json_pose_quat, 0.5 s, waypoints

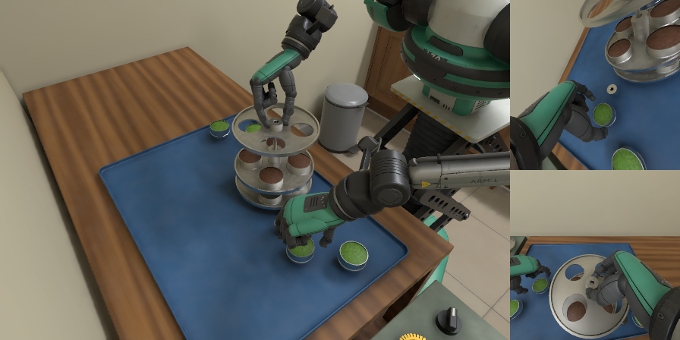R 531 -14 1016, 13 47 -87, 96 -28 -1, 12, tips 15 27 124, 15 62 125, 7 45 63, -10 43 56, -22 41 51. L 574 175 886, -1 0 -100, -76 64 1, 42, tips 15 -8 124, 15 -86 125, 6 -43 74, -10 -40 66, -22 -40 59. Camera 814 461 1410, -32 -64 -69, -89 45 -1
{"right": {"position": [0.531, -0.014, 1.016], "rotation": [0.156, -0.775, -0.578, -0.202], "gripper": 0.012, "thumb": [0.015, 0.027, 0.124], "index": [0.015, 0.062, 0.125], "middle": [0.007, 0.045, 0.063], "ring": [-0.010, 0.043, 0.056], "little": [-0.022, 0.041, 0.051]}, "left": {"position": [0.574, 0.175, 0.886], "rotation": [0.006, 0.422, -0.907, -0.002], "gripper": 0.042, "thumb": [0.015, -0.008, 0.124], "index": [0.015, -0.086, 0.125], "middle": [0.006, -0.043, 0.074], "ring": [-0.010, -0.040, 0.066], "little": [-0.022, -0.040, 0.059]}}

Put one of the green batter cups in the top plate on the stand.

{"right": {"position": [0.531, -0.014, 0.971], "gripper": 0.000, "thumb": [0.017, 0.045, 0.119], "index": [0.018, 0.045, 0.119], "middle": [0.007, 0.045, 0.062], "ring": [-0.010, 0.044, 0.055], "little": [-0.021, 0.041, 0.051]}, "left": {"position": [0.575, 0.175, 0.879], "thumb": [0.015, -0.008, 0.125], "middle": [0.006, -0.043, 0.073], "little": [-0.021, -0.039, 0.058]}}
